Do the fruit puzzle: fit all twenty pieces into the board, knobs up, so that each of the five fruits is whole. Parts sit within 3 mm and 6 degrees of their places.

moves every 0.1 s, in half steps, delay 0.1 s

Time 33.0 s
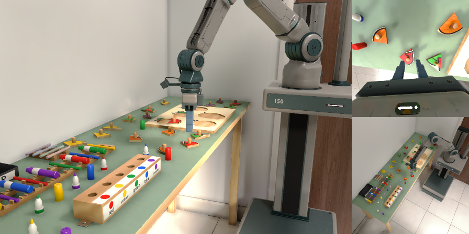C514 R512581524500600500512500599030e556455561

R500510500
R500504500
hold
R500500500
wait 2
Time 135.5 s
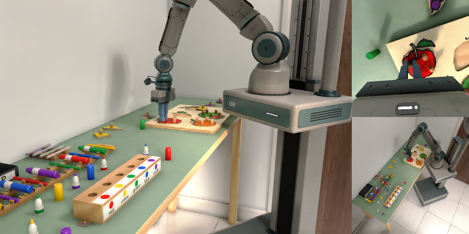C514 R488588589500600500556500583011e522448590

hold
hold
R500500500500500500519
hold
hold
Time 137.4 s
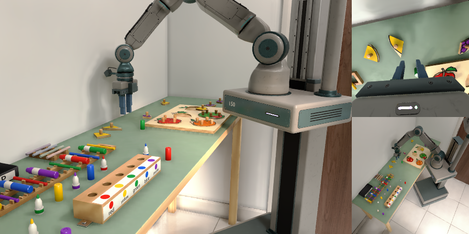C514 R448578576501600500544500590030e513457586

R436522482501494502500
R465526490
R486524496
R498514501
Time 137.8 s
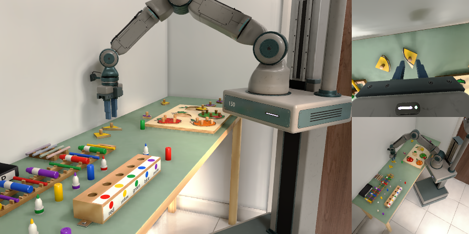C514 R437583572501600500541499591030e504468582

hold
hold
hold
R500508500
R500516500
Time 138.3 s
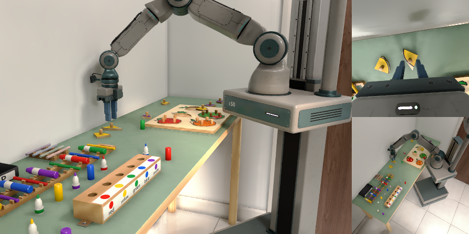C514 R437584573500600500541500591030e504469582

R500524500
R500526500
R500524500
R500518500
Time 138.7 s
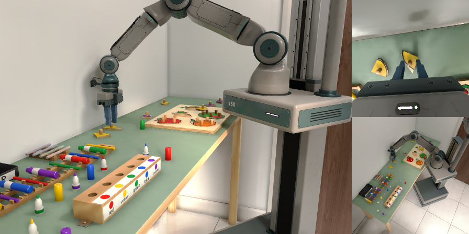C514 R437589573500600500541500591030e502472582

hold
R502504499
hold
R500500500500500500470
hold
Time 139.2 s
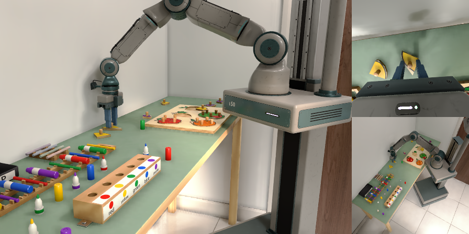C514 R437590573500600500541500591030e502473582

hold
hold
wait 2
R502488499
R504472501e512482511
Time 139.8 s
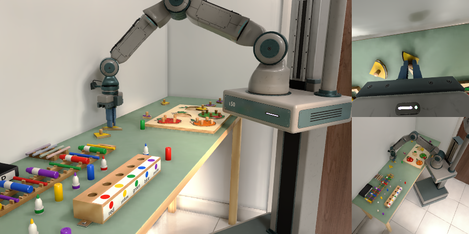C514 R437590573500600500541500591011e502472582

R514448512e526462517
R532434530498502501500
R558436553
R583450573500504500500
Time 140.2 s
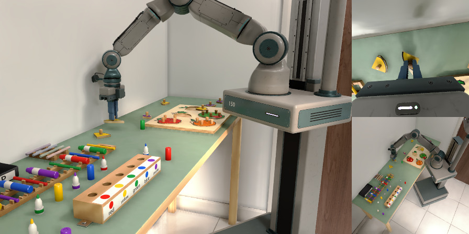C514 R441579577500600500541500591011e510462587

R597470585499504498500
R603486590499504498500
R603496590499506498500e565462549
R603500590e565466547
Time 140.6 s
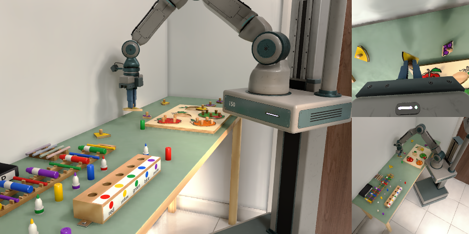C514 R461574594500600500544500590011e523451596

R603500590502504499500e564472545
R601500590502504499500
R601500590500506500500
R601500590
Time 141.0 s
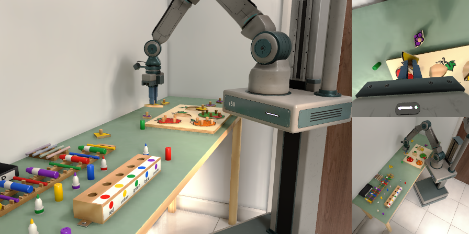C514 R481574612500600500547500588011e537445605

R603500592499504498500
R603500590499506498500
R603500590500506500500e573494540
R600502588502504499500e575498540
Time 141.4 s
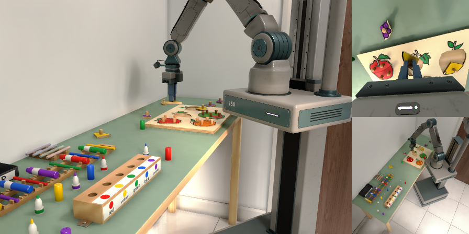C514 R502574631500600499550500586011e551443613

R594510582502504499500e564506539
R581522572500504500500e548514535
R558536551e525522534
R537544533e505528530
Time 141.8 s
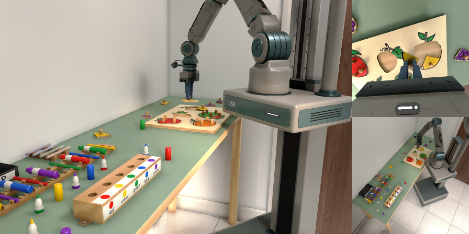C514 R520577647500600500552500585011e561446621

R517540514e494526523
R504528505
R500514500
hold
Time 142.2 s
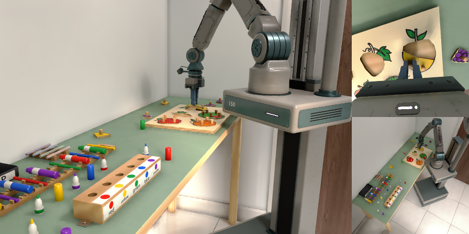C514 R523584650500600500552500585011e561449624

R500500500
hold
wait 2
R499504498500502500500
R501508498
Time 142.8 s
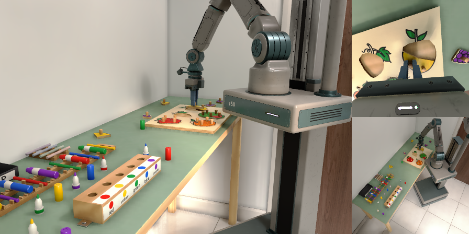C514 R523584650500600500553500585011e560450624

R501510498
R500510500
R501506502
R501504504
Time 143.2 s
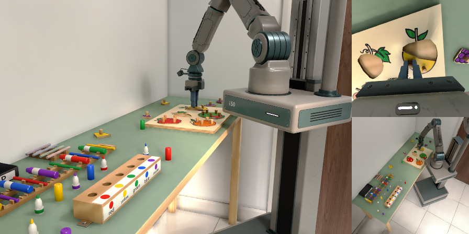C514 R523586649500600500553500585011e559451625

R501504502
R500508500
R503508495500498500500
R504506493
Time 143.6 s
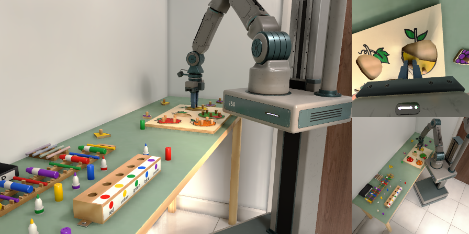C514 R523587650500600500553500585011e559452626

R504504493
hold
hold
R502500499500500500519
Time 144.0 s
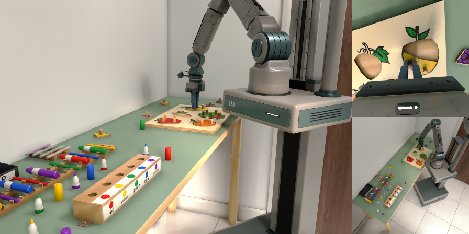C514 R524588649500600500552500585011e558452625

hold
R500500500
hold
hold
hold
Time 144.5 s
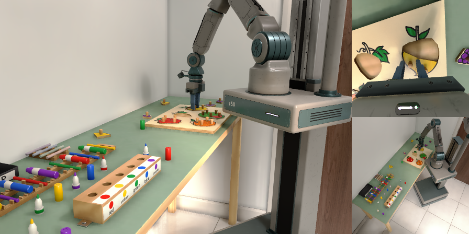C514 R524588649500600500552500585030e558452625

R499488498
R496474495
R481456479
R460448458
R433458431500498500500
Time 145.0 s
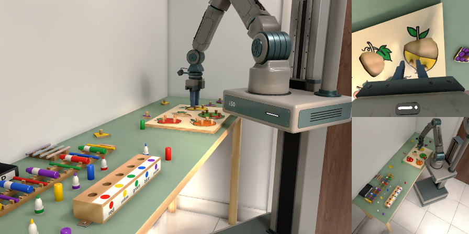C514 R523583647500600500553500585030e559448623

R416476411e446480454
R406492399e434492455
R406498399
R407500401500498500500
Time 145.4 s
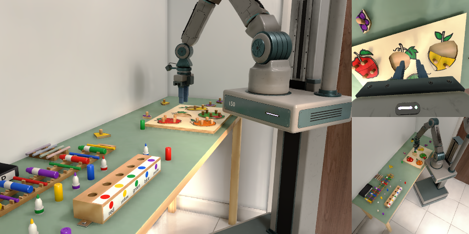C514 R507578631500600500552500586030e550444613

R406500399
R406500399
R406500399498498501500
R407500401e440518454
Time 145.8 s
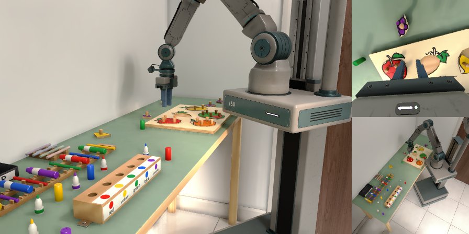C514 R488578610500600500551500586030e535444602

R407500401e442522453
R406500399500498500500e441526451
R406500397e442530447
R404500400e444532446
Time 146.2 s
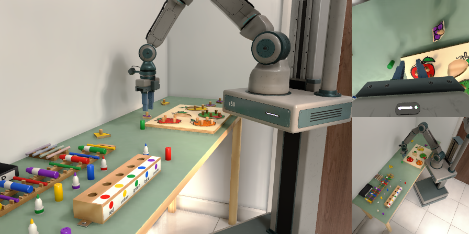C514 R467578587500600500550500587030e519450589

R407500401e444536446
R407498401e446540446
R407500403500498500500e448546445
R413502407e452550446
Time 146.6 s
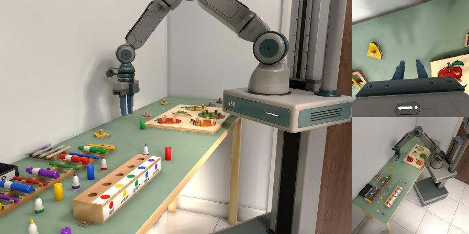C514 R448577567501600500550500587030e508459577

R422504417e458550450
R438514435
R454522453
R475526474
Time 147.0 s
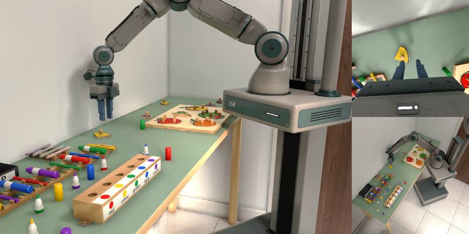C514 R434579552501600500549499587030e502467570

R491522490
R499514498
hold
hold
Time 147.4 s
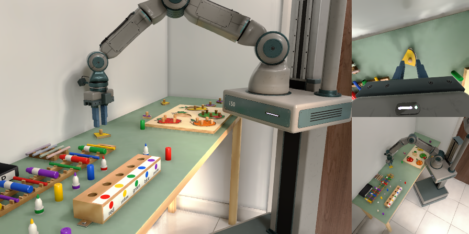C514 R431583548501600500549500587030e499472567

hold
R499506502
R499516502
R500524500
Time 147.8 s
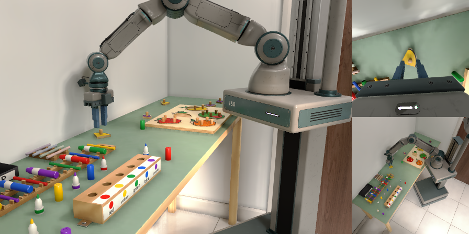C514 R431584549500600500549500587030e499472567

R500526500
R500524500
R500518500
R501510498
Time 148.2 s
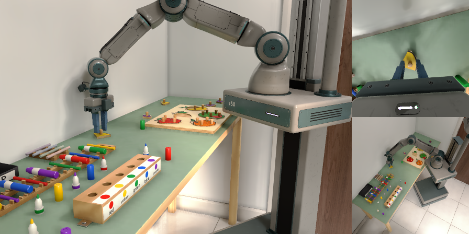C514 R431589549500600500549500587030e497475567

hold
hold
R500500500500500500470
hold
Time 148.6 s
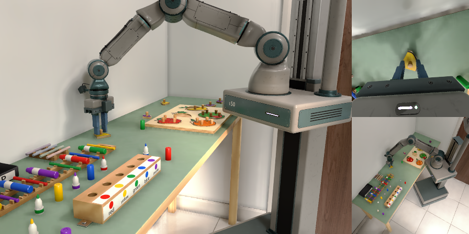C514 R431590549500600500549500587030e497476567

hold
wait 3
R500488500
R503474503
R510450514
